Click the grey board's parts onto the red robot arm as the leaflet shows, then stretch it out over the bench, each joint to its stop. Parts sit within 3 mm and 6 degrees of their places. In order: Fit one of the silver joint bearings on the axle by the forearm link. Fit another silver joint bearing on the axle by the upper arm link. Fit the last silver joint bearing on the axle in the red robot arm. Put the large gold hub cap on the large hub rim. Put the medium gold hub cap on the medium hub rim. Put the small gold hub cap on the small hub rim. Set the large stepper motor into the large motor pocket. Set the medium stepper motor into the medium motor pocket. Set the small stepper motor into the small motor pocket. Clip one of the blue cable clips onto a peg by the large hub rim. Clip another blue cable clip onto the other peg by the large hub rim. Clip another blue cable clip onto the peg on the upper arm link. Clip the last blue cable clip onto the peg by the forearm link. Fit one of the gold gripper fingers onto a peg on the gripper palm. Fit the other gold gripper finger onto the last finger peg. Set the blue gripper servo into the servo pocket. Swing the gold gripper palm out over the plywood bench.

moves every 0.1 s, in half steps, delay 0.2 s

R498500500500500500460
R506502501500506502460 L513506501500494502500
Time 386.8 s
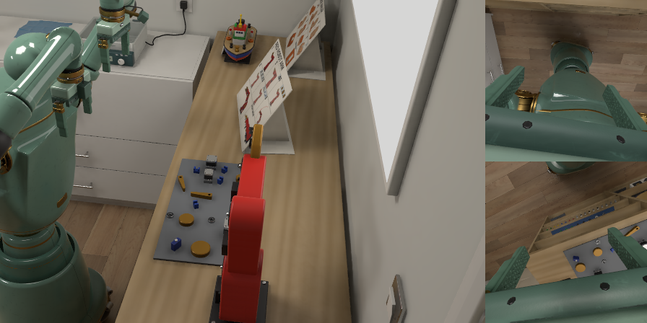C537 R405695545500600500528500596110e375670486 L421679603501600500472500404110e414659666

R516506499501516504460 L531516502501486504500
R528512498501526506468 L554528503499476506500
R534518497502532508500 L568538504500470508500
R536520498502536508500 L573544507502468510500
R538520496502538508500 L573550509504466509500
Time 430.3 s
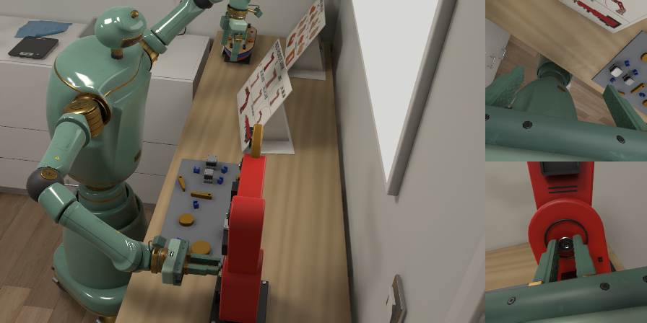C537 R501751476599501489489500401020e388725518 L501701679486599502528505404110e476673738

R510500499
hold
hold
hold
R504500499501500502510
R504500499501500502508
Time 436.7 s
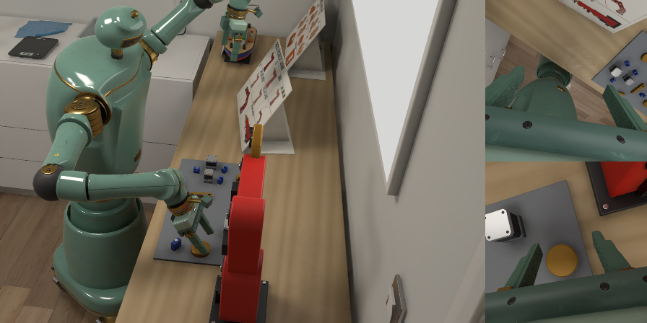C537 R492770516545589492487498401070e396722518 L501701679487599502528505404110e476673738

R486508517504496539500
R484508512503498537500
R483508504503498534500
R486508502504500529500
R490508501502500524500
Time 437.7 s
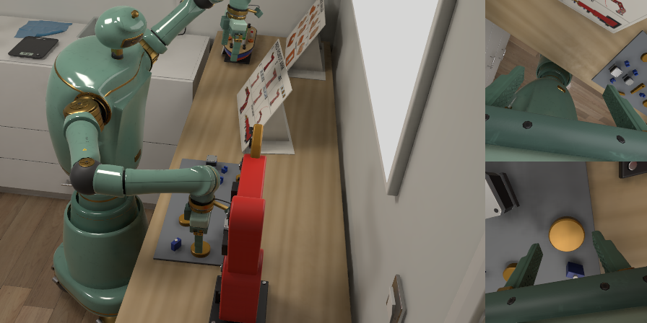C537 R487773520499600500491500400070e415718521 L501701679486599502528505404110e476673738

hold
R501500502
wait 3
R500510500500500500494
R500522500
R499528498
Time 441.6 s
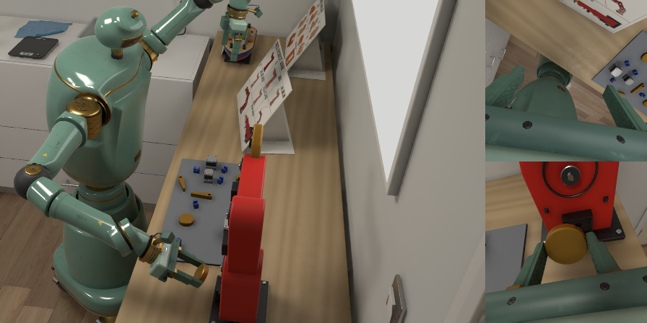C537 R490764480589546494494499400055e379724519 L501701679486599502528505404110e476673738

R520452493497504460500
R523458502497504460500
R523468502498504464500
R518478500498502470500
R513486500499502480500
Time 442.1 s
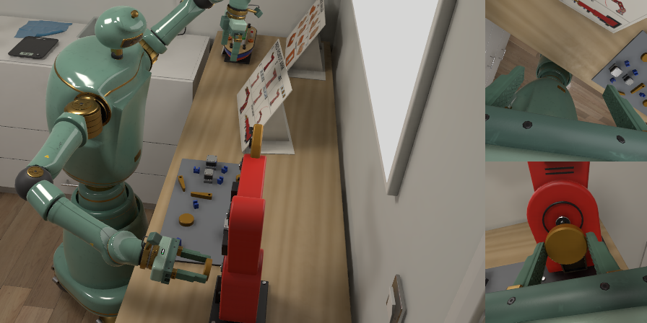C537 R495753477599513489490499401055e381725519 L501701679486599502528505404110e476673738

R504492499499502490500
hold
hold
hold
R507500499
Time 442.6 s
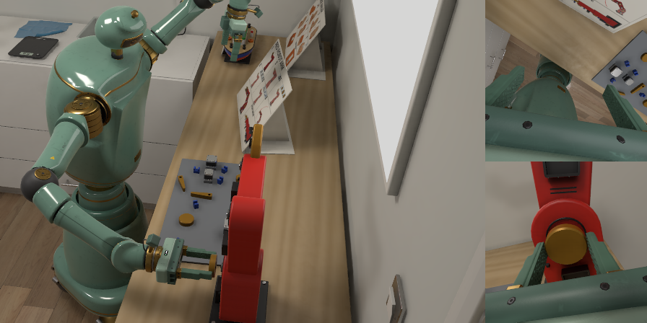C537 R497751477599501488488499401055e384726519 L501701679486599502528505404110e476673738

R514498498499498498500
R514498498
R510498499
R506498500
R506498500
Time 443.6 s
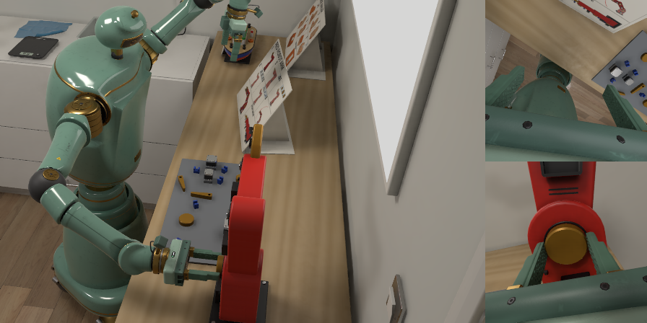C537 R502751476599501489489499401055e389726518 L501701679487599502528505404110e476673738

R524498498500500500500
R523498496
hold
R513498497
R504498499
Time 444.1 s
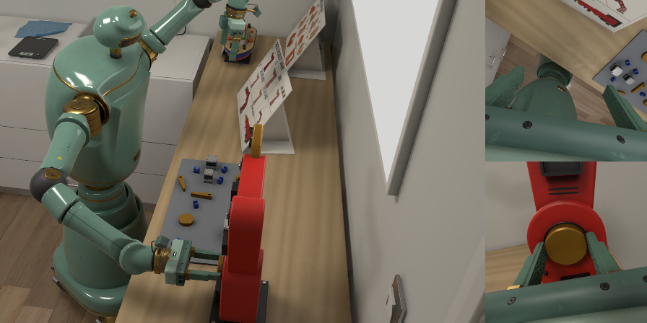C537 R502751476599501489489499401055e390726518 L500701679487599501527505404110e476673738

R497498500
R493498501
R494498502
R494498502
hold
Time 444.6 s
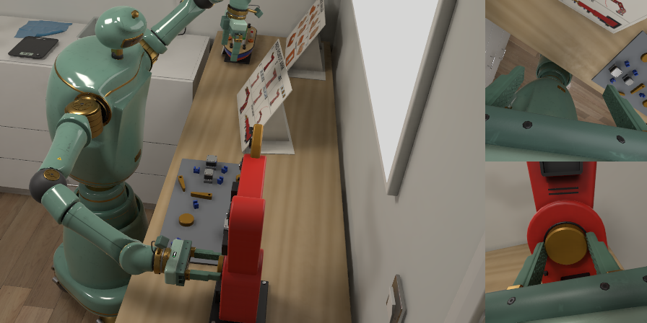C537 R502751476599501489489499401055e389726518 L501701679486599502528505404110e476673738

hold
R494498502500500500510
R493498504500500500509
R493498501
hold
R491500502
R471500506501500504500
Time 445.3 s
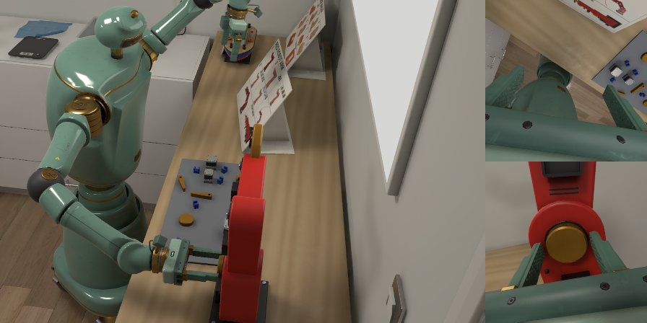C537 R501750476599501489489499401064e388726518 L501701679487599502528505404110e476673738

R458502510500498513500
R461506516502498524500
R468510517503498531500
R473510521502498533500
R474510525502498533500
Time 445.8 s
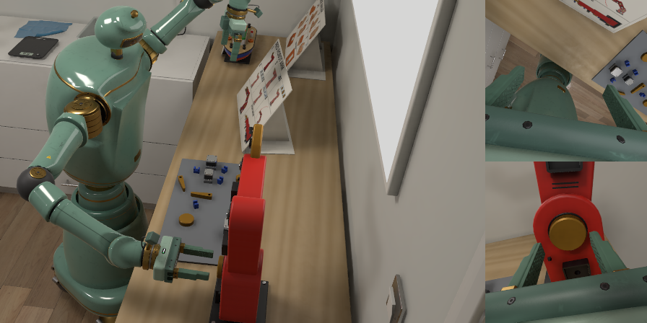C537 R494752479599513490490499401064e378725520 L501701679486599502528505404110e476673738

R475512535504498536500
R474514543504498539500
R476516552503496540500e484472506
R477516559501496541500
R478518566501496541500
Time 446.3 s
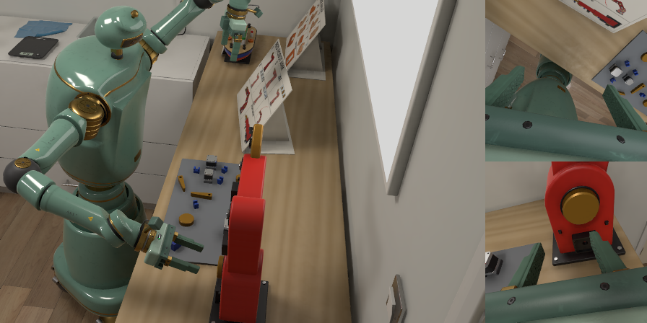C537 R487755487590543492492499400064e372718521 L501701679486599502528505404110e476673738

R479520576502496543500
R479520586502496543500
R480522596502496543500
R482524605501498541500
R485524611501500541500
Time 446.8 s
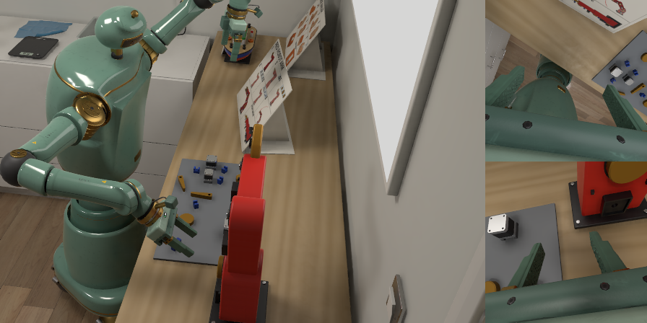C537 R482760507569573496496498400064e373715521 L501701679486599502528505404110e476673738

R486524607502502543500
R487522601504504541500
R489522591504506541500e593564491
R490522583504504541500
R490522574504502541500
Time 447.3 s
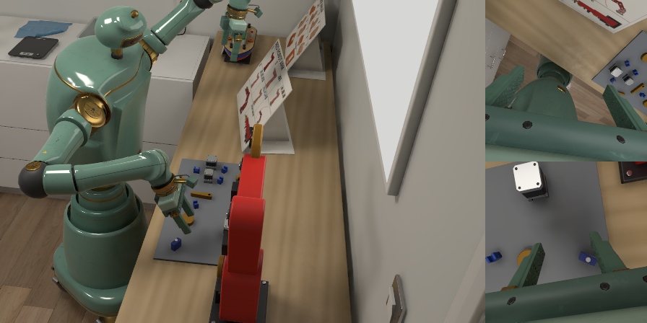C537 R478766534538592496494499400064e390726518 L501701679486599502528505404110e476673738

R488524566504502541500
R489524549504500536500
R491524529505498530500
R493516514503500519500
hold
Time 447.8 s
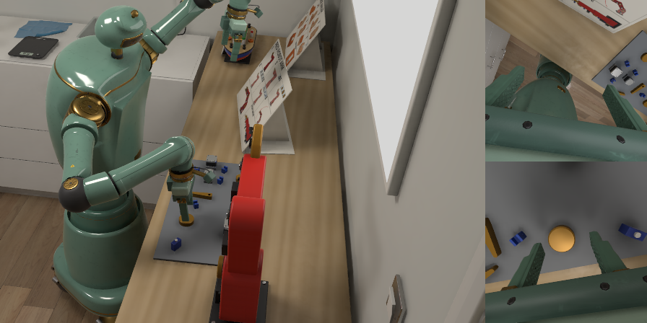C537 R476772550506600499492499400064e410734520 L501701679486599502528505404110e476673738

R498500501
hold
R500500500500498500490
R498508501
R497520500501500502500
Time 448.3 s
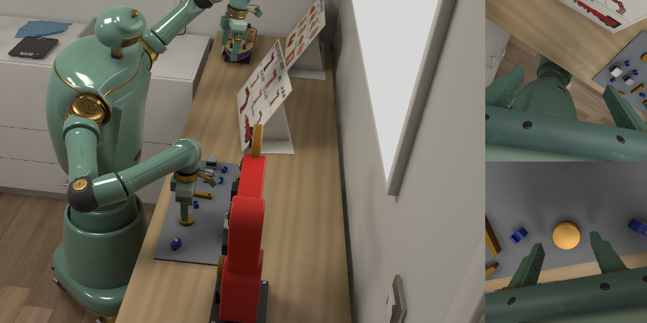C537 R475773550500600500492500400062e411734521 L501701679486599502528505404110e476673738

R497526500
R499526498
R498524501
R498518501
R498510501
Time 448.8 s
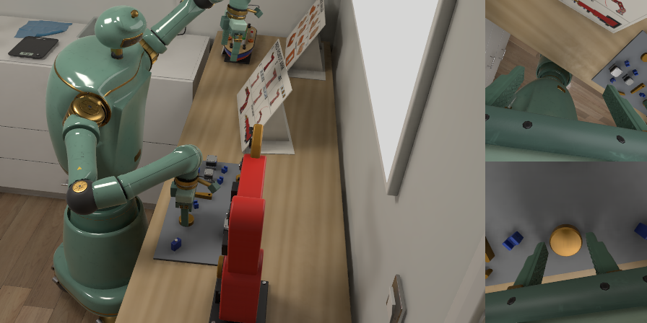C537 R475780550499600500492500400054e410736521 L501701679486599502528505404110e476673738

hold
R500500500
hold
R500500500500500500460
R500498500500500500460
R500500500498500501490
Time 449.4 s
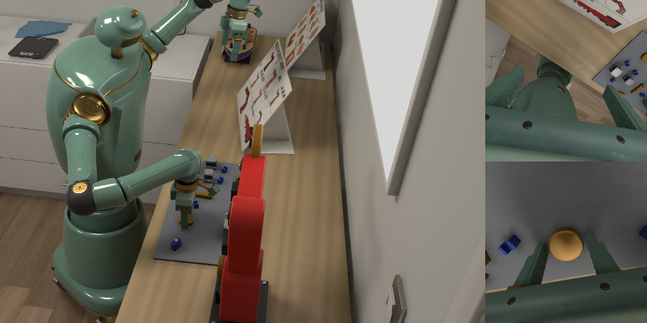C537 R475781550499600500492500400051e410737521 L501701679486599502528505404110e476673738

R498500501498500501490
R498498501500500500490
R499484498499500496500
R500462494498500489500
R503438485497500479500
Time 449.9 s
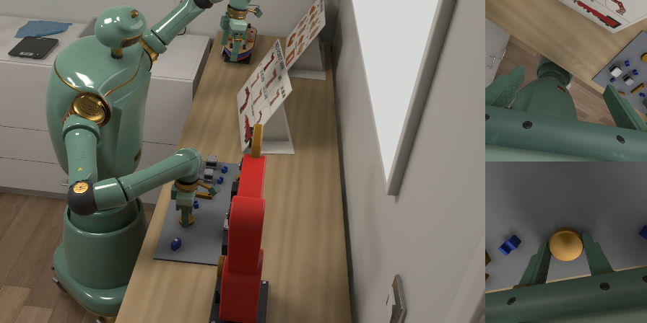C537 R475781551499600500492500400044e410736521 L501701679486599502528505404110e476673738

R504424470498500470500
R504416452496500464500
R503414439496500461500
R507414431496500461500
R507414425496502461500
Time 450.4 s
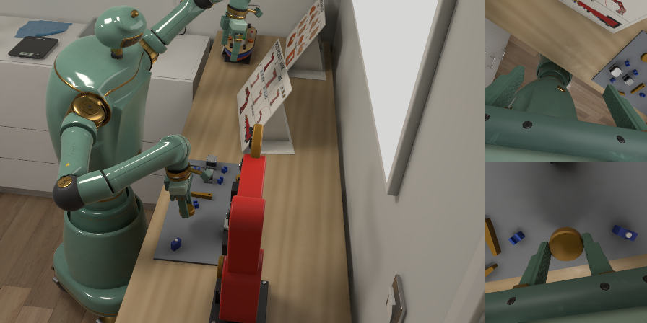C537 R476763543523597497492499400044e397728518 L501701679486599502528505404110e476673738

R509416418496502459500
R509416416496500459500
R511418411496500459500
R512420410496500459500
R514422409496502459500
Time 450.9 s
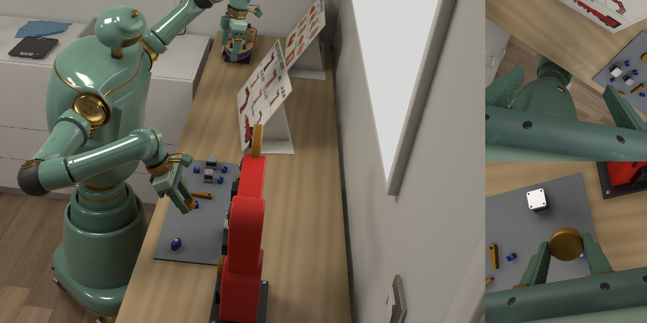C537 R478741522555583494491498400044e378717520 L501701679486599501528505404110e476673738

R517424409496502459500
R518426408496502459500
R520428409496500459500
R522432412496500459500
R525436415496500459500
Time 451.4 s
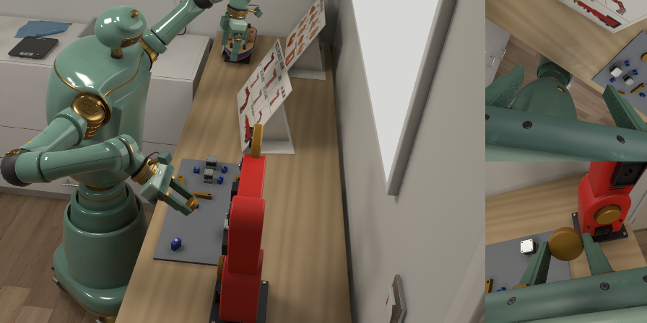C537 R483722498581558491490499401044e372715521 L501701679486599501528505404110e476673738

R527440418496502459500
R531442420496502459500
R538448428494502460500
R546454437496500461500
R547466454497500466500
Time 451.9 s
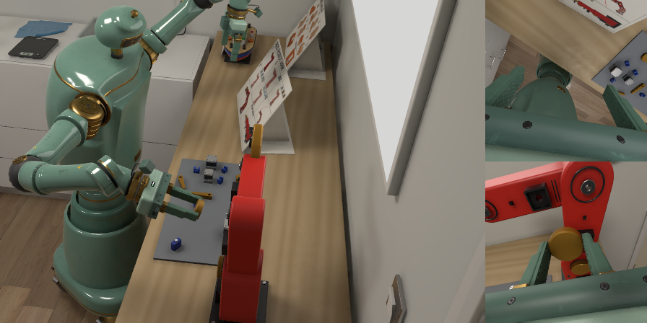C537 R489706476596525489489499401044e382719519 L501701679487599501528505404110e476673738

R545480472498500473500
R529490488498502483500
R513496497
hold
hold
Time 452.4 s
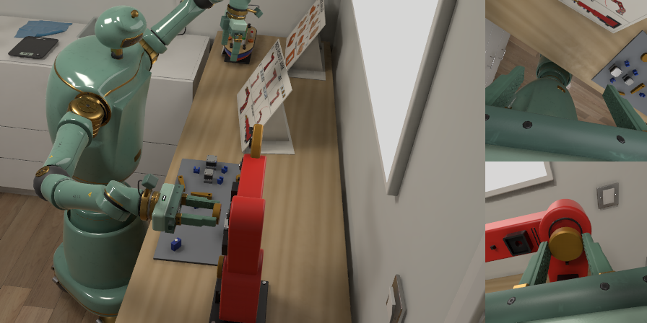C537 R499700467599502488488499401044e393723518 L501701679486599502528505404110e476673738

hold
hold
R500498503
hold
R500498503
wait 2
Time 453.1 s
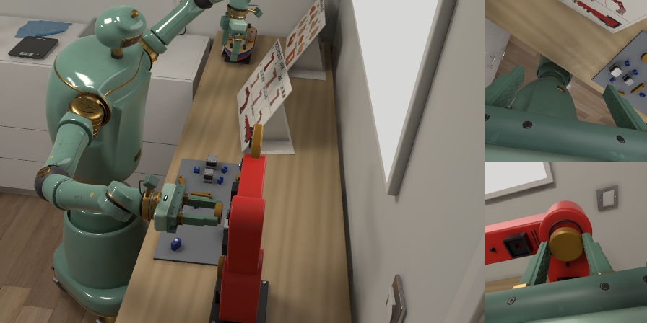C537 R499700467599502488488499401044e393723518 L501701679486599502528505404110e476673738

R506498500499498498500
R513498500
R514498498
R510498499
R506496500
R506498500
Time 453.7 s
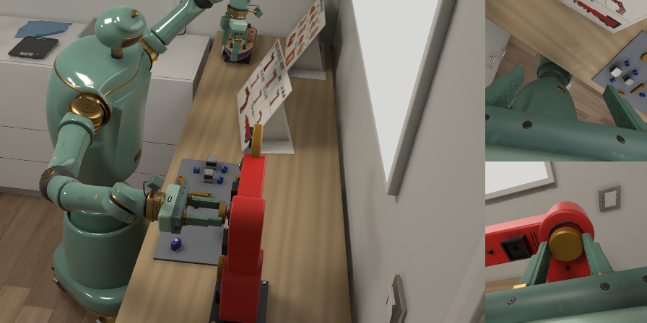C537 R502699467599501489489499401044e396724518 L501701679486599502528505404110e476673738

R507500499
R510500499
R513498500
R516498500
R520498499
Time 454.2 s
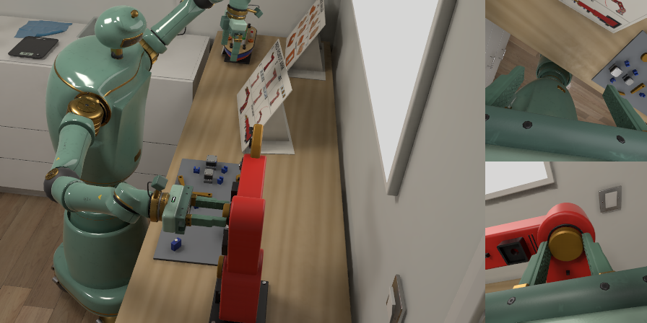C537 R504699467599501489489499401044e399724518 L501701679487599502528505404110e476673738

R526500499
R524498498
R521498497
R514498498
R504498499
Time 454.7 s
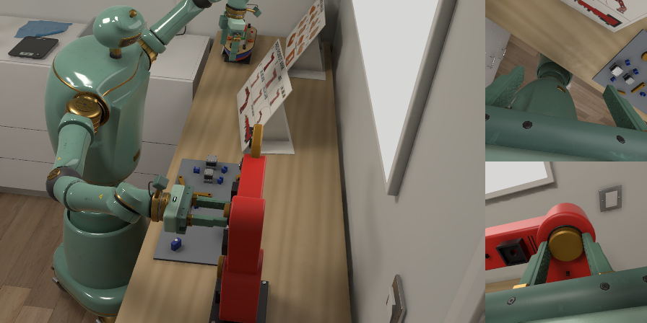C537 R504699467599502490490499401044e401724518 L500701679487599502527505404110e476673738

R498498501
R494498502
R495498504
hold
hold
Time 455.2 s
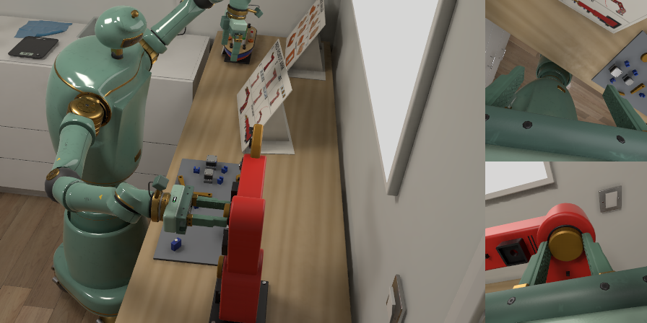C537 R504699467599501489489499401044e399724518 L501701679486599502528505404110e476673738

R495498504500500500510
hold
hold
hold
R489500502501500502500
R466502506501500504500
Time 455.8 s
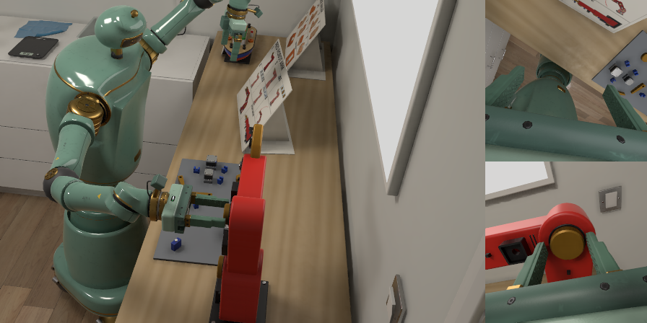C537 R503699467599501489489499401054e398724518 L501701679486599502528505404110e476673738

R454508521502500511500
R457520542502498524500
R471534565503498534500
R483544581503500540500
R495552592504500541500
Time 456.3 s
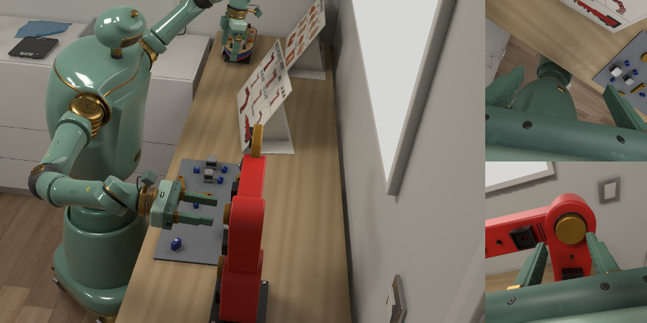C537 R495702473599513489489499401054e385721518 L501701679486599502528505404110e476673738

R504556600504500541500
R509556603504500539500
R513554605504500536500
R515554603503500534500
R515552603503500531500
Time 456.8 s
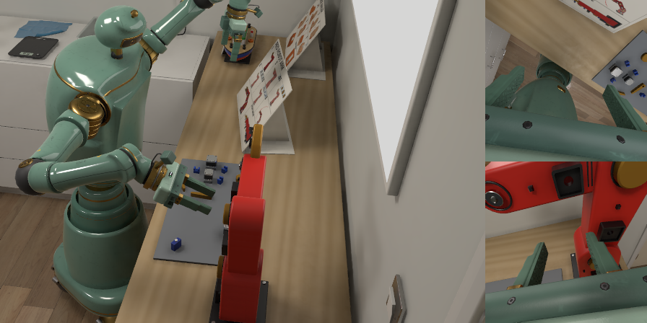C537 R495716497588546490489499401054e383720519 L501701679486599502528505404110e476673738

R518552603504498529500
R521552604504498526500e558512497
R521552604502500524500
R519550602502500524500
R519552602502498524500
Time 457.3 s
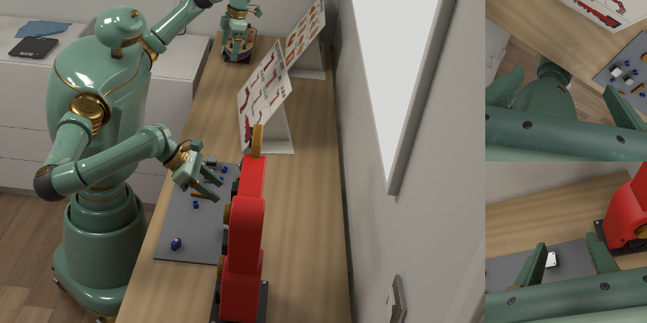C537 R500730525573568491489499401054e397723518 L501701679486599502528505404110e476673738

R522552602503498521500
R522552602503500521500
R524552601504500523500
R522550602502500524500
R521552601502500524500
